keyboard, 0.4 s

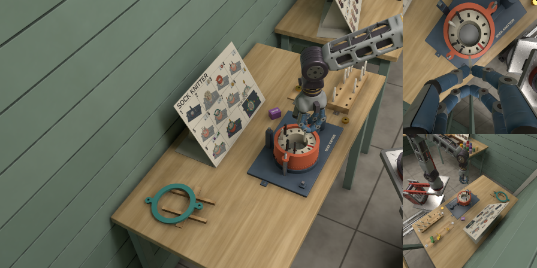R 238 1076 1031, 0 100 0, 97 0 23, 0, tips 19 -6 146, 18 9 146, -18 4 146, -18 -6 145. Camera 1335, -7 72 69, 99 10 0

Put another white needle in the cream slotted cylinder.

> a4 f25 w7 l1
